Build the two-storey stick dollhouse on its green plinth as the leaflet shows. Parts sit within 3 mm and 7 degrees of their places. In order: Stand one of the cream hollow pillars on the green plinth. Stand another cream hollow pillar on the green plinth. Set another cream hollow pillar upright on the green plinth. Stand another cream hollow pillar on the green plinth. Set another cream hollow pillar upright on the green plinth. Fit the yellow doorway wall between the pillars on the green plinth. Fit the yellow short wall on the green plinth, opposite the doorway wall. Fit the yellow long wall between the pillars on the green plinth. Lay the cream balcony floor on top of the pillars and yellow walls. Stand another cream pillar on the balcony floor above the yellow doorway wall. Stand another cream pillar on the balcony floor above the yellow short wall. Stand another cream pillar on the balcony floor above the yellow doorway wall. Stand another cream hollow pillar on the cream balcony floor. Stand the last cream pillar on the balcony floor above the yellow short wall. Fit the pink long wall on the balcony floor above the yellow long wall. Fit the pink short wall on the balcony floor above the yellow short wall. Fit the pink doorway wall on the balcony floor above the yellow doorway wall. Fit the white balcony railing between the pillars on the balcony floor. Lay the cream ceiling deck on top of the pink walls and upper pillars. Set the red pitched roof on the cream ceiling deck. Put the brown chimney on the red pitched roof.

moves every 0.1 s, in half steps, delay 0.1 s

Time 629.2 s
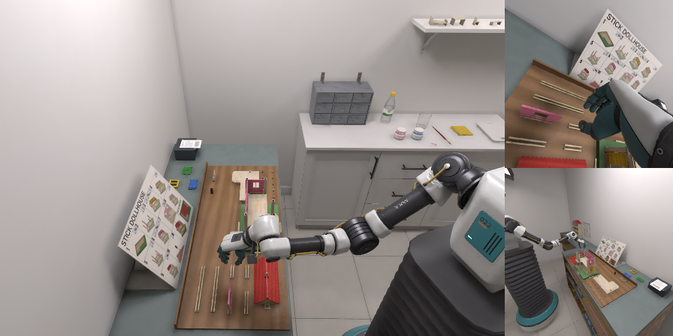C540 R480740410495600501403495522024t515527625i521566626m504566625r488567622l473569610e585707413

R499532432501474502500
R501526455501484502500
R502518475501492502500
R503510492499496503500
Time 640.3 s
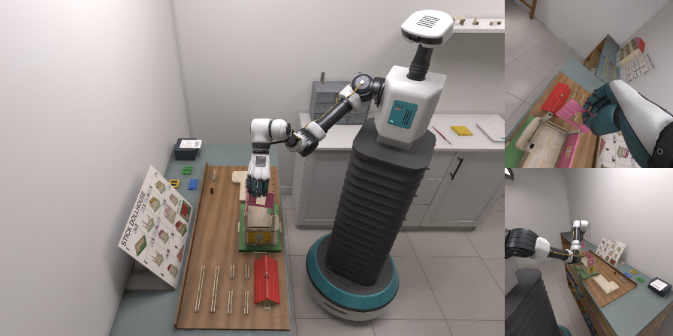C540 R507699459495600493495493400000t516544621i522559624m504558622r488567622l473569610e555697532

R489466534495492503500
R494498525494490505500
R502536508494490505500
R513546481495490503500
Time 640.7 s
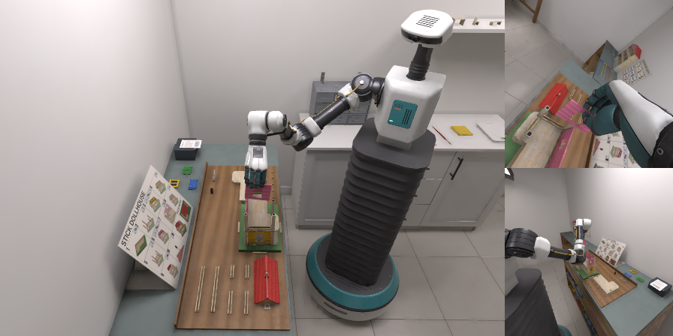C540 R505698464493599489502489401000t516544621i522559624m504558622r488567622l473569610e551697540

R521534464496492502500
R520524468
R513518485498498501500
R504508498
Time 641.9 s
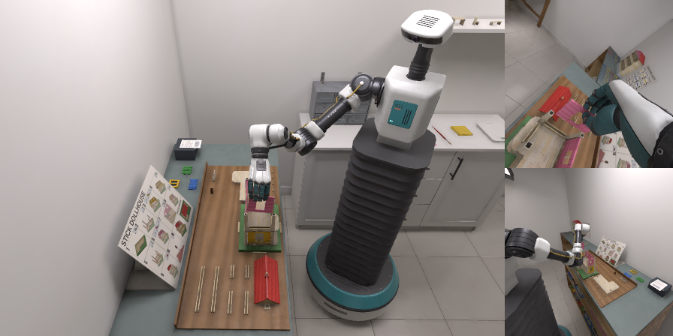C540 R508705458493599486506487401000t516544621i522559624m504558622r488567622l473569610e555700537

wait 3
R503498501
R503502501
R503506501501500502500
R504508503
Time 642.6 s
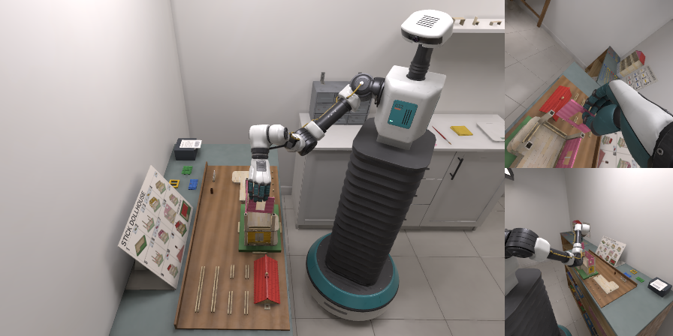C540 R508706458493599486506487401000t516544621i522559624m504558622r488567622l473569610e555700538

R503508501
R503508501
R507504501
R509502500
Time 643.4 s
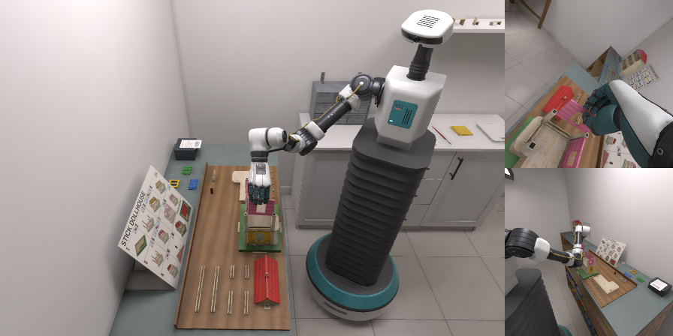C540 R508709458496599486506486401000t516544621i522559624m504558622r488567622l473569610e556701539

R498504501499500494500
hold
hold
hold
hold
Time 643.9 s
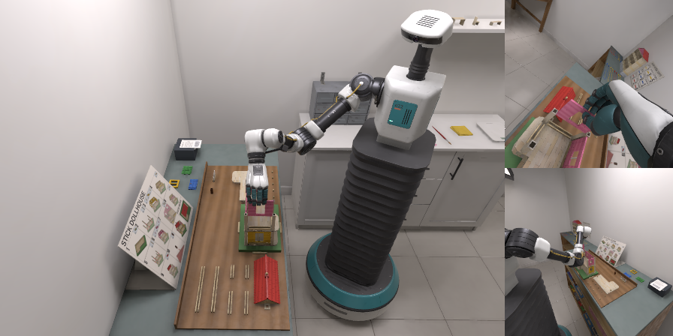C540 R507710458500599486505486401000t516544621i522559624m504558622r488567622l473569610e555700539

hold
R501498502
hold
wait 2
R504514500
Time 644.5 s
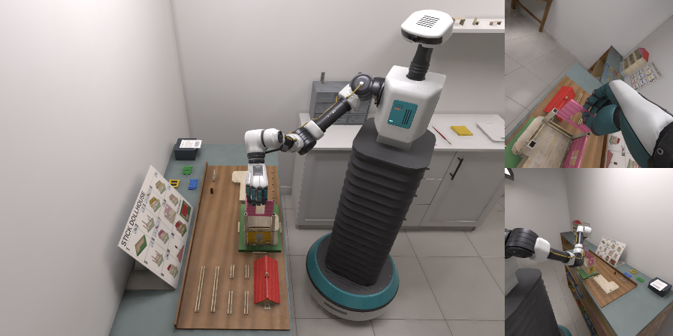C540 R507711458500599486505486401000t516544621i522559624m504558622r488567622l473569610e555700539

R504534500
R503552501
R503558501
R503548501501500502500
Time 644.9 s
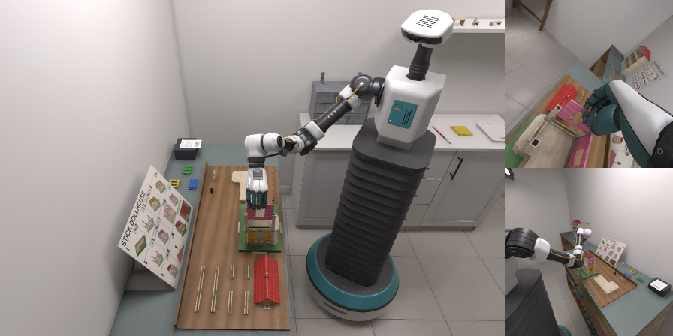C540 R507717458500599486505486401000t516544621i522559624m504558622r488567622l473569610e556703540

R504534500
R503514501
R503504501
R503496501
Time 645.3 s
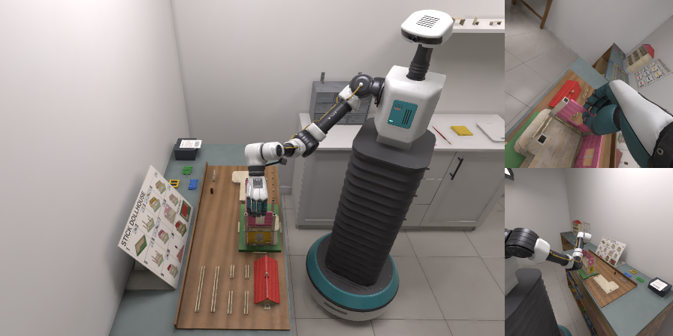C540 R507726458499599486505486401000t516544621i522559624m504558622r488567622l473569610e559705541

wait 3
R503496501
R502498499502500499500
R502500499
R503500501
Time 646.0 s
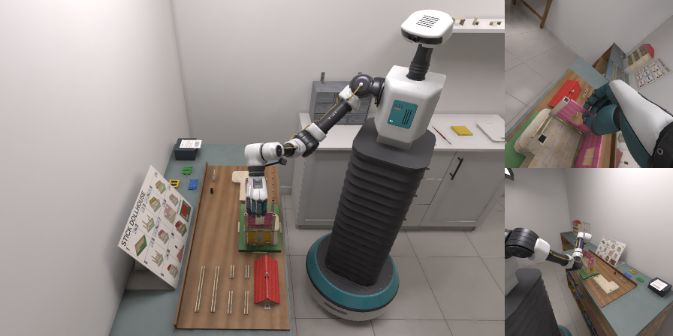C540 R507726458500599487505487401000t516544621i522559624m504558622r488567622l473569610e559705540

R503502501
R503502501
R504502500
R504504500499500498500
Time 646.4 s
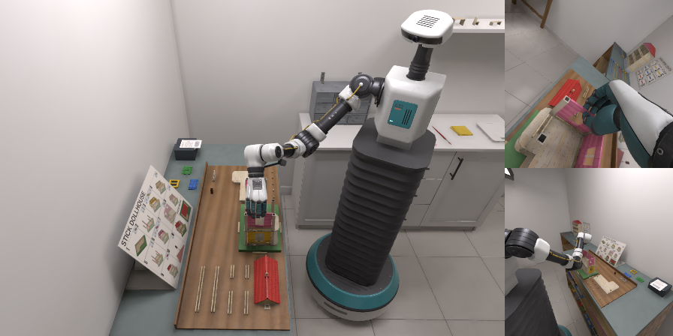C540 R507727458500599487505487401000t516544621i522559624m504558622r488567622l473569610e559705540

R503504501
R501506502499500498500
R501504502
R503504501
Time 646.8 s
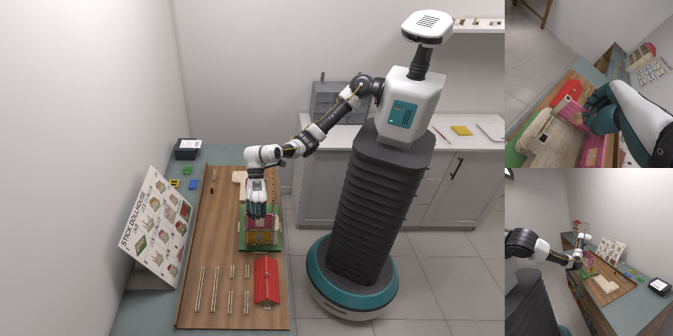C540 R507729458501599487505487401000t516544621i522559624m504558622r488567622l473569610e559705540

R503500501500500500500
hold
hold
Rt500504498i500498499m500498499
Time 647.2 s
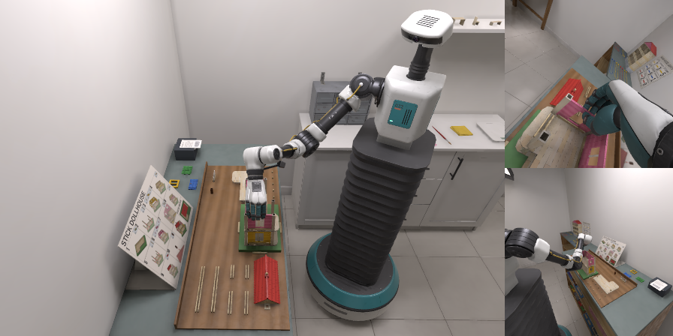C540 R506730458501599487505487401000t516544621i522559624m504558621r488567622l473569610e559705540

R503494501t500501500i500499500m500499500
Rt500498500i500502500m500502500r500502500l500502500
R503492501t500496500i500504500m500504500r500505500l500505500
Rt499488501i500509500m500510501r500506500l500506500
Rt499485502i500508501m500509502r500502500l500502500
R504496500t499487503m500506503
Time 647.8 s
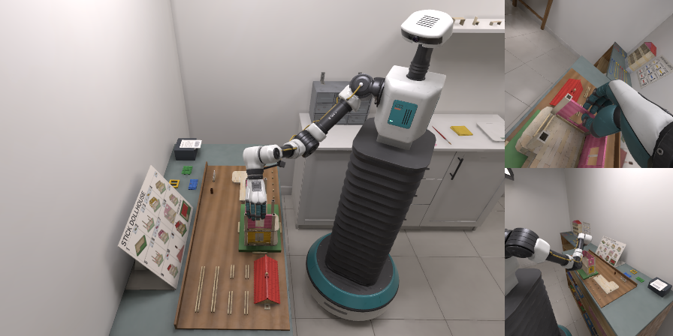C540 R506729458501599487505487401011t516538621i522564624m504563622r488572622l473573610e559705540

Ri499502501
Rt500496501m500501501r500499500
Ri500501500
Rt500498500i500501500
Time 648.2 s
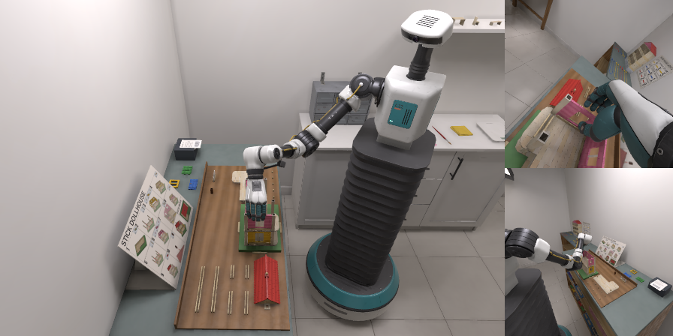C540 R507729458501599487505487401029t515525624i521569625m504570625r488571622l472573610e559705540

R503488501t500502500i500499500r500496500l500496499
R503472501t501513498i500494499m500497500
R499456507500502500500t500503500i500499500m500499500l500497500
R491450522502508499500t501514496i500493498m500495499
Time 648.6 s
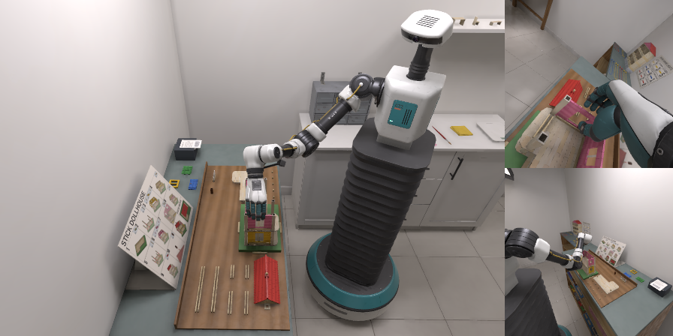C540 R506726458501599486505486401021t516531623i521566625m504568625r488568622l472570609e558704541

R477456544502518499500t499500500i500500501m500499500
R460476574502528499500t501509497i500495499m500497499
R448492593500536500500t499491502i500502501m500500501
R443498600500540500500
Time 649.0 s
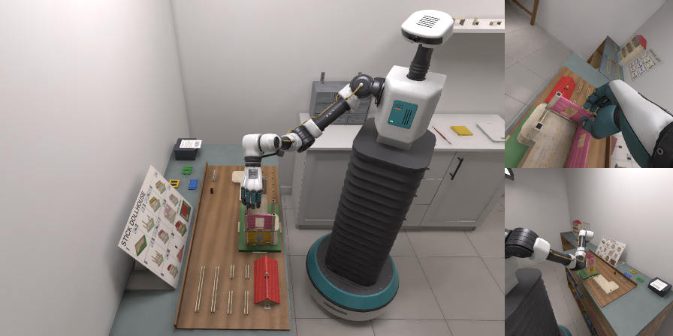C540 R501720467500599488493488401014t516536622i521564625m504566624r488567622l472569609e554703549

R445500599503540501500i500503501m500501501
R448502593503538501500
R449504588500538500500t500499501
R449506584500536500500
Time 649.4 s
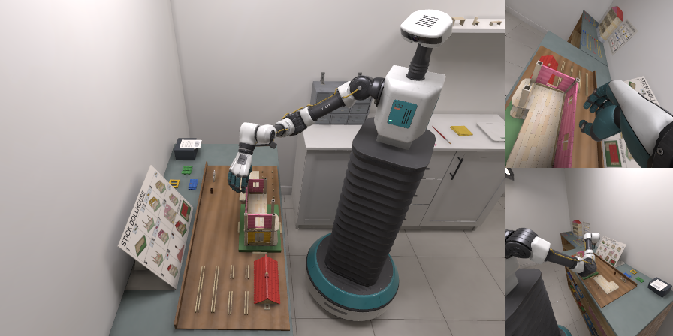C540 R489720488497599489465488407023t515528624i521566625m504566625r488567622l472569609e549697573

R451508580502536499500
R452510578503536501500
R453512573503536501500
R452518571502536499500
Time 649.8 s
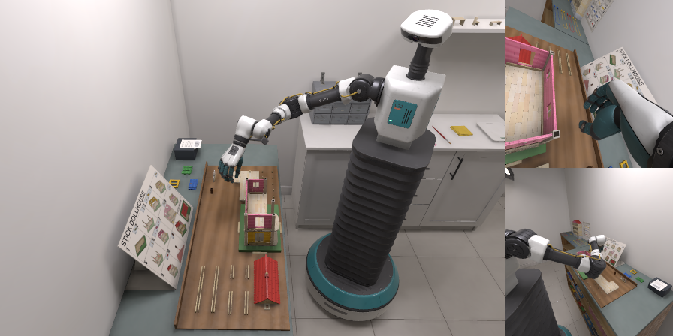C540 R478723505494599491442489419024t515527625i521566625m504566625r488567622l472569609e547685590

R452524571502536499500
R454532572502538499500
R456540571502540499500
R460548574502540499500
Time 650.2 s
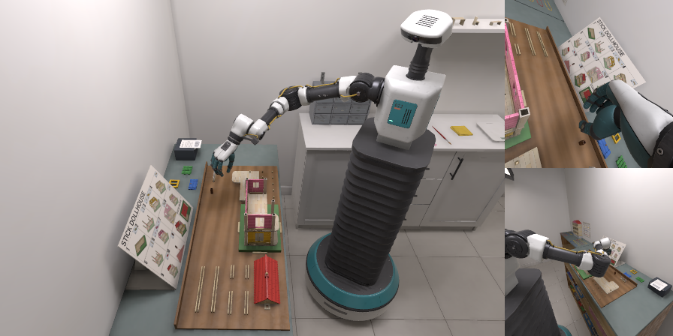C540 R468728520493600494423490437024t515527625i521566625m504566625r488567622l472569609e547678597

R465554576502540499500
R468558582503540501500
R470558587503540501500
R474558590500538500500
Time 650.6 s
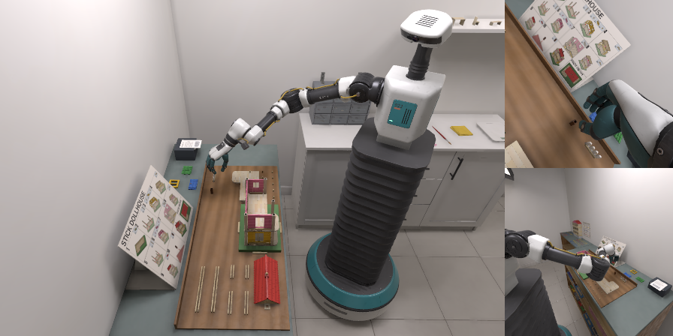C540 R459740537492600497408492462024t515527625i521566625m504566625r488567622l472569609e550683597

R476558591500536500500
R478558590502536499500
R480554580502532499500
R484542560502526499500
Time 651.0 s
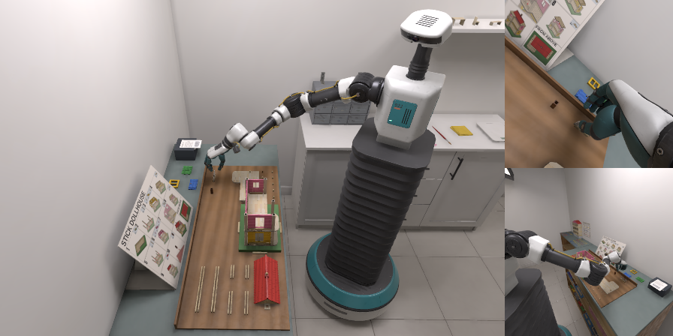C540 R454753556493600499401492488024t515527625i521566625m504566625r488567622l472569609e553689597

R492530539502516499500
R498520519502508499500
R503512505
hold
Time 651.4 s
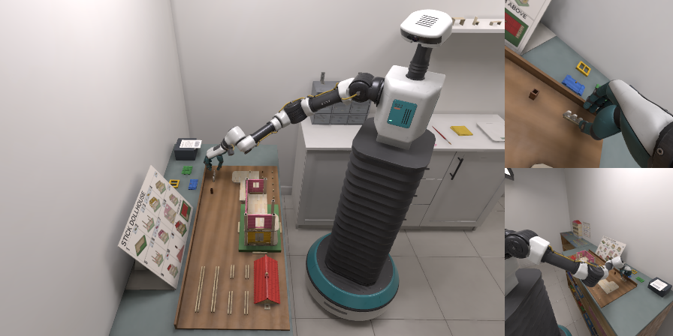C540 R451761566494600500400494501024t515527625i521566625m504566625r488567622l472569609e554695591

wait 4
R504494498
hold
hold
R504496498
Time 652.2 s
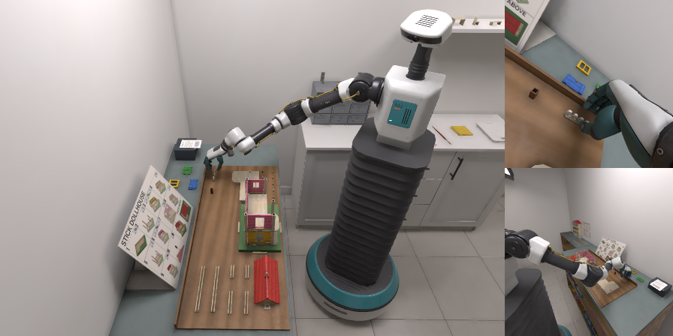C540 R451761566494600501400494501024t515527625i521566625m504566625r488567622l472569609e554695591

hold
R504498498
R502516499498500501500
R501538497
R503542496
R503530496501500502500
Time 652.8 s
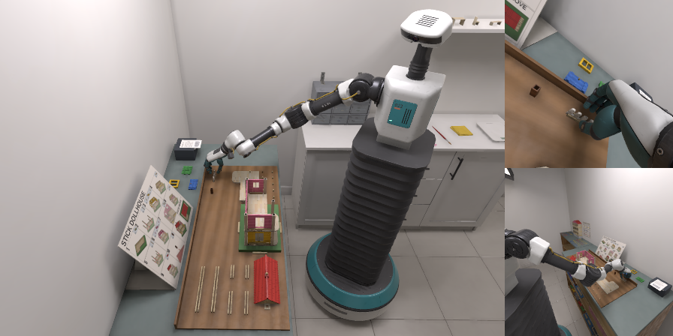C540 R451768565494600500400494501024t515527625i521566625m504566625r488567622l472569609e554699585

R504514498
hold
hold
hold
Rt500504500i501498500m500498500
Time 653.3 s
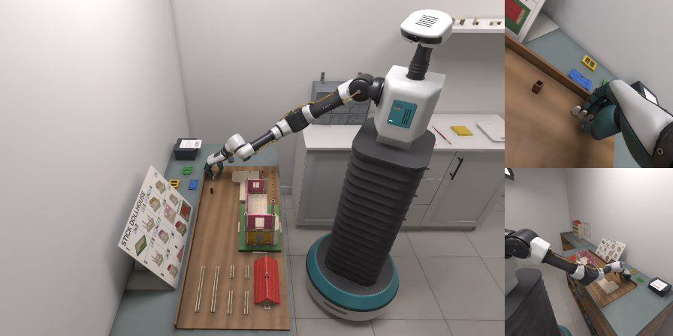C540 R450770565493600500400493501024t515527625i521566625m504566625r488567622l472569609e555700583

Rt501509498i501496499m500496498
Rt501509498i501496499
Rt501509498i500496499m500496499
Rt502508498i500496499m500496499
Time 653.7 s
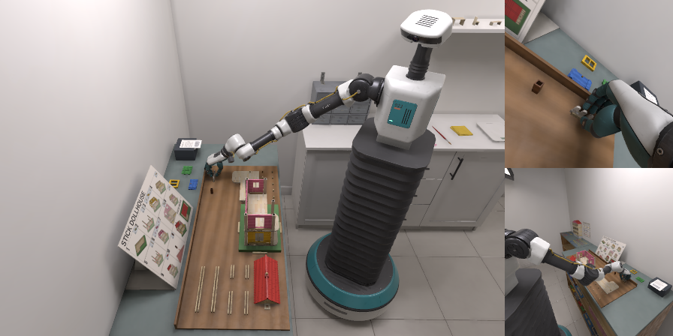C540 R450770565493600500400493501010t516537623i522562624m504562624r488567622l472569609e555700583

Rt502508497i500496498m500496498
Rt501508497i500496498m500496498
Rt501507498i499496499m500496498
Rt500506498i499496498m501496498
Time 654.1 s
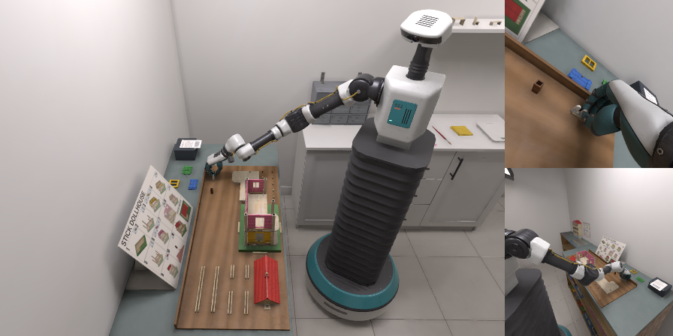C540 R450770565493600500400493501001t517543621i522559623m504559622r488567622l472569609e555700583

Rt500507497
Rt500508496
Rt499508497
R504494500
R504486500
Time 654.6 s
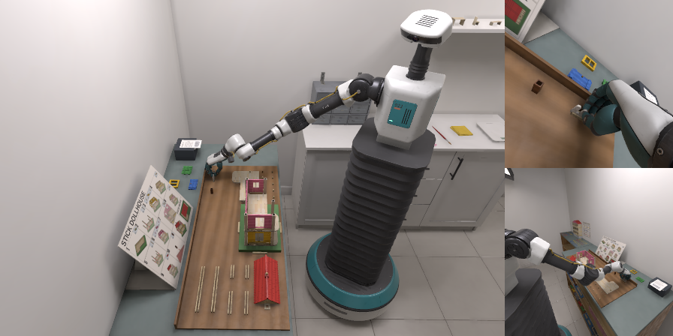C540 R451770565493600500400493501000t516544621i522559622m505558622r488567622l472569609e555700583

R504474498
R506462495
R510452489503500501500
R519450474
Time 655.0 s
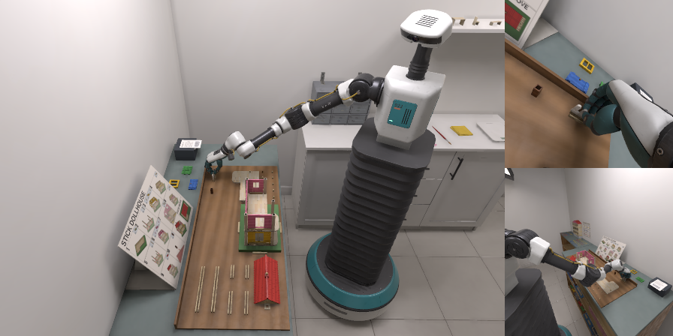C540 R451765565493600500400493501000t516544621i522559623m505558622r488567622l472569609e555699587

R526446457503500501500
R534446444
R537442438503500501500
R541436432504498500500
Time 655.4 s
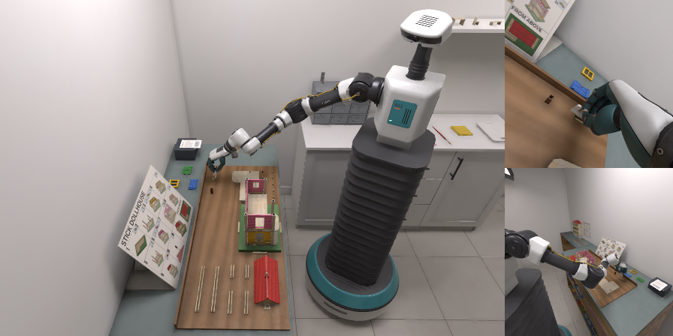C540 R456755556492600502400492501000t516544621i522559623m505558622r488567622l472569609e555694594

R546430428
R547424425
R548424429504500498500
R547424431504500500500
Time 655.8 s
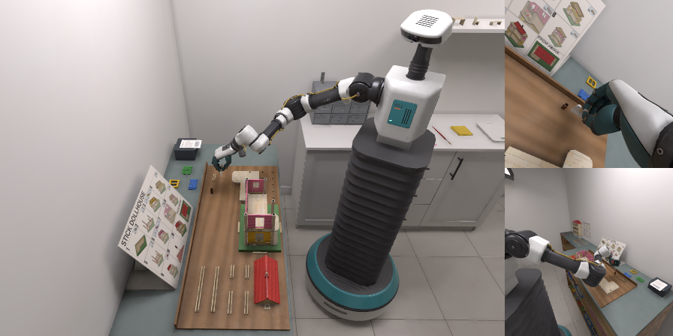C540 R465741541492600504400492500000t516544621i522559623m505558622r488567622l472569609e553691596

R546430434
R547434436503500501500
R549438435504500500500
R554444431
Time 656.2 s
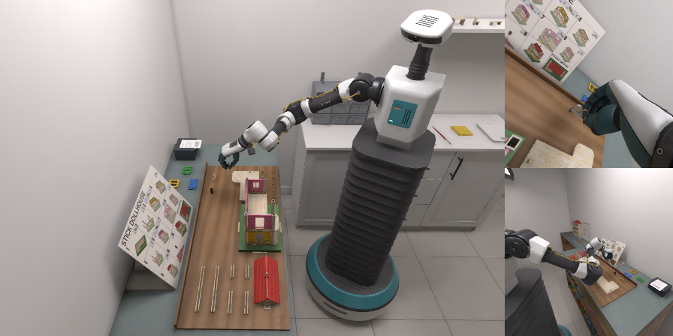C540 R474727527491599507400491500000t516544621i522559623m505558622r488567622l472569609e553695589

R558452426504498498500
R561460423
R562470420503498501500
R560478421503496501500
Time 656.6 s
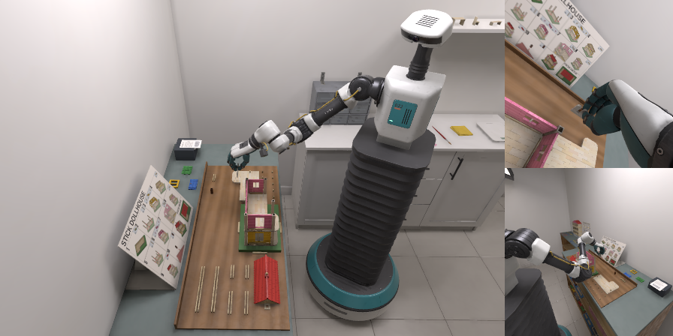C540 R488717510491599509400491499000t516544621i522559623m505558622r488567622l472569609e560710562

R561484423503496501500
R562486420503496501500
R564490419503496501500
R566492414503494501500
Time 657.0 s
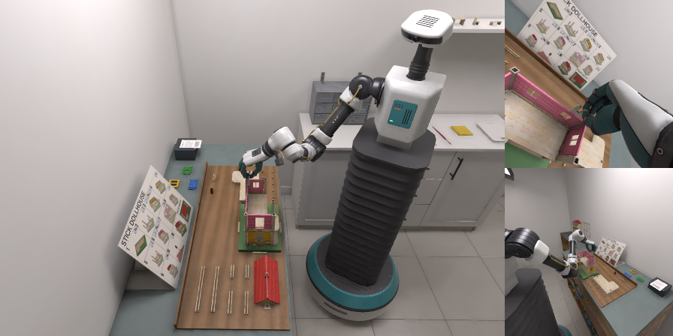C540 R498715495490599510401490496000t516544621i522559623m505558622r488567622l472569609e568714544

R568494410502494499500
R570496410502494499500
R567500413503494501500
R560502425503494501500
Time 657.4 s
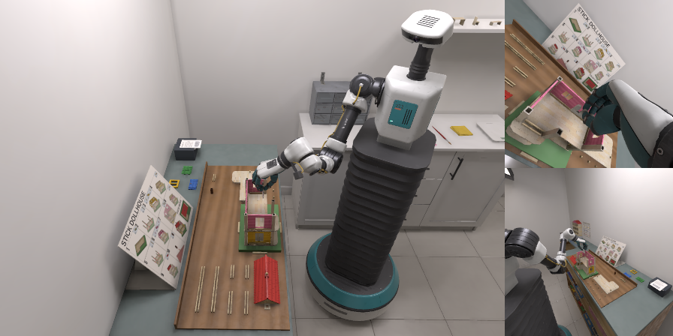C540 R512714476490599512401491492000t516544621i522559623m505558622r488567622l472569609e583715523

R547504440
R530508464501498502500
R517512481
R508508494500498500500
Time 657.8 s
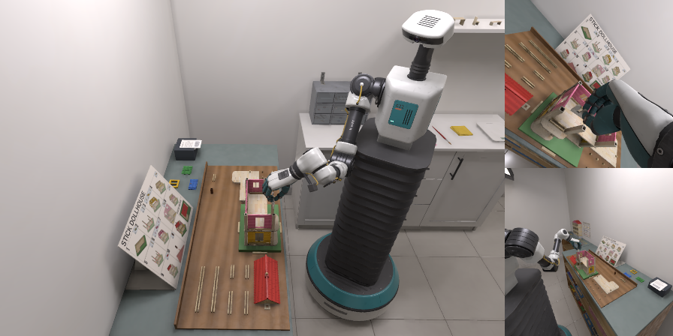C540 R520716465488598513401490490000t516544621i522559623m505558622r488567622l472569609e593712513

hold
hold
hold
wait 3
R504498503
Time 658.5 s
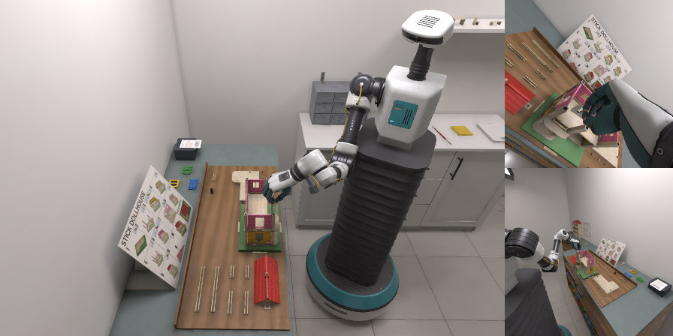C540 R520717464489599513401490489000t516544621i522559623m505558622r488567622l472569609e595713513

hold
hold
hold
R503498501499506498500
R501500502497510495500
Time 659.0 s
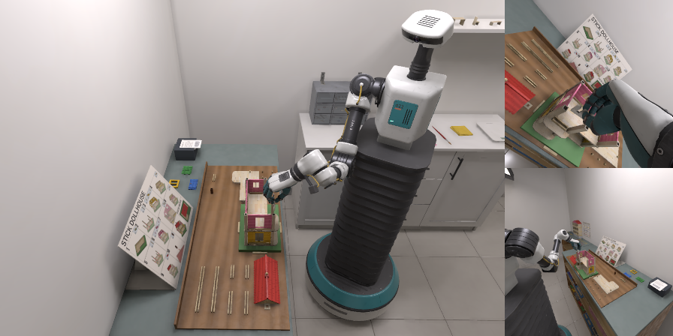C540 R521717465489599513401490489000t516544621i522559623m505558622r488567622l472569609e595713513

R501506502498508496500
R503510501
R504510500
R504506498
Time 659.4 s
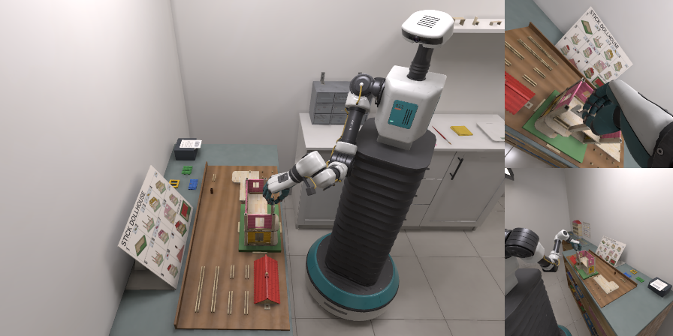C540 R520720465492599512400492494000t516544621i522559623m505558622r488567622l472569609e594713513

R503504496
R503502496498500501500
R504500498494500501500
R504502503488500499500
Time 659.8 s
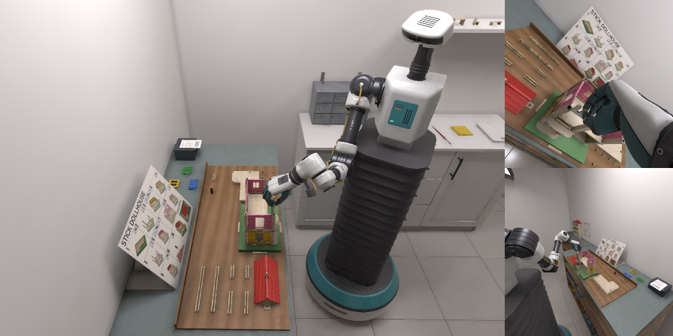C540 R520721464491599511401492494000t516544621i522559623m505558622r488567622l472569609e594713513

R503504507485500501500
R502504510485500501500
R503502505489500501500
hold
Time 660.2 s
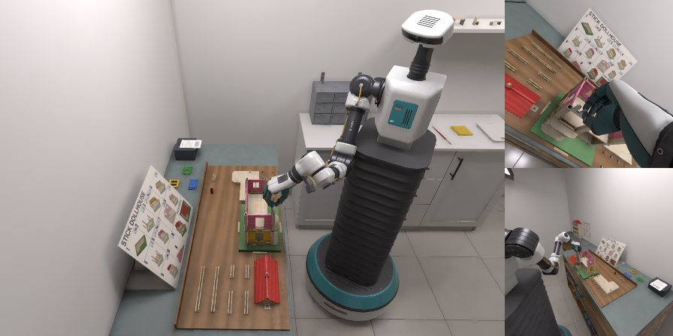C540 R520722465491600501400492495000t516544621i522559623m505558622r488567622l472569609e595716517

hold
hold
R504514500502502499500
R505534502506504499500
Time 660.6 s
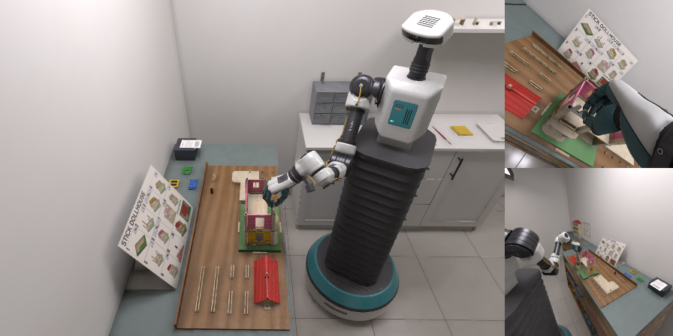C540 R520723465491600501400491495000t516544621i522559623m505558622r488567622l472569609e595716518

R504554503
R503558501
R503550501
R503532501
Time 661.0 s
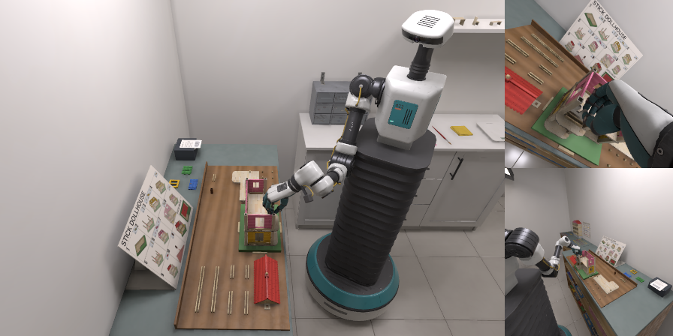C540 R521734465492600504400492496000t516544621i522559623m505558622r488567622l472569609e597718520

R503516501
hold
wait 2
R503496501
R503498501499500498500
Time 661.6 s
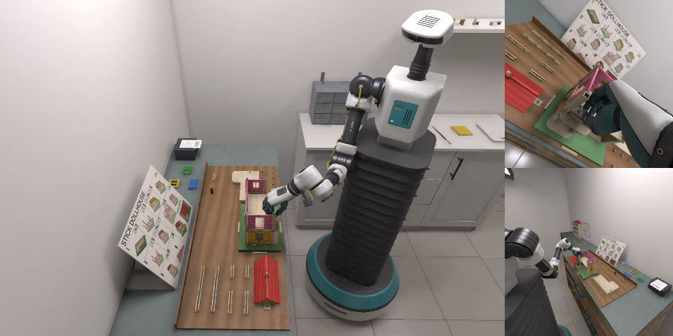C540 R521738465492600504400492496000t516544621i522559623m505558622r488567622l472569609e597719522

R503500501
R503502501
R503502501
R503502501
